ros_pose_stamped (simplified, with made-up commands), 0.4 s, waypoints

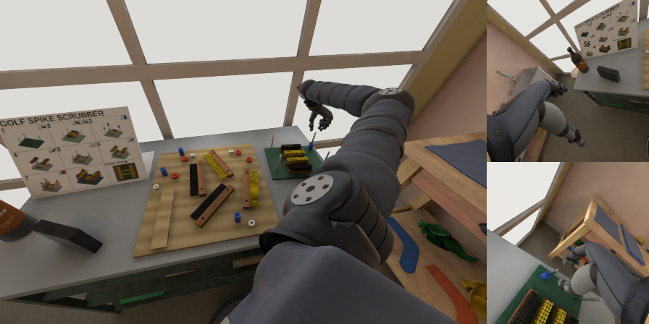R 240 -825 161, 0 0 -100, -67 -75 0, 30, tips 15 24 124, 23 69 125, 6 69 125, -10 41 63, -22 40 56. L 401 303 462, 0 0 -100, -100 0 0, 96, tips 15 12 123, 21 -106 124, 4 -106 125, -13 -107 122, -28 -104 102. Base. Head -52 44. Camera 100 -65 603, 44 -57 -70, -79 -61 0
right_pose: {position: {x: 0.2400, y: -0.8254, z: 0.1607}, orientation: {x: 0.934, y: -0.357, z: 0.000, w: 0.002}}
right_gripper: {position: 0.0300}
right_thumb: {thumb_x: 0.0148, thumb_y: 0.0243, thumb_z: 0.1244}
right_index: {index_x: 0.0232, index_y: 0.0692, index_z: 0.1252}
right_middle: {middle_x: 0.0061, middle_y: 0.0693, middle_z: 0.1253}
right_ring: {ring_x: -0.0099, ring_y: 0.0408, ring_z: 0.0628}
right_little: {little_x: -0.0216, little_y: 0.0398, little_z: 0.0565}
left_pose: {position: {x: 0.4007, y: 0.3031, z: 0.4617}, orientation: {x: -0.708, y: 0.707, z: 0.000, w: 0.000}}
left_gripper: {position: 0.0960}
left_thumb: {thumb_x: 0.0150, thumb_y: 0.0120, thumb_z: 0.1231}
left_index: {index_x: 0.0211, index_y: -0.1056, index_z: 0.1242}
left_middle: {middle_x: 0.0040, middle_y: -0.1062, middle_z: 0.1253}
left_ring: {ring_x: -0.0126, ring_y: -0.1069, ring_z: 0.1215}
left_little: {little_x: -0.0282, little_y: -0.1044, little_z: 0.1022}
base: {forward: 0.0000, left: 0.0000, turn_left: 0.000}
head: {pan: -0.913, tilt: 0.775}

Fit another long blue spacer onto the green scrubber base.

right_pose: {position: {x: 0.2549, y: -0.7694, z: 0.1701}, orientation: {x: 0.990, y: -0.141, z: 0.000, w: -0.002}}
right_gripper: {position: 0.0303}
right_thumb: {thumb_x: 0.0150, thumb_y: 0.0239, thumb_z: 0.1244}
right_index: {index_x: 0.0232, index_y: 0.0686, index_z: 0.1252}
right_middle: {middle_x: 0.0061, middle_y: 0.0694, middle_z: 0.1253}
right_ring: {ring_x: -0.0099, ring_y: 0.0406, ring_z: 0.0658}
right_little: {little_x: -0.0217, little_y: 0.0402, little_z: 0.0578}
left_pose: {position: {x: 0.4007, y: 0.3027, z: 0.4617}, orientation: {x: -0.708, y: 0.707, z: 0.000, w: 0.000}}
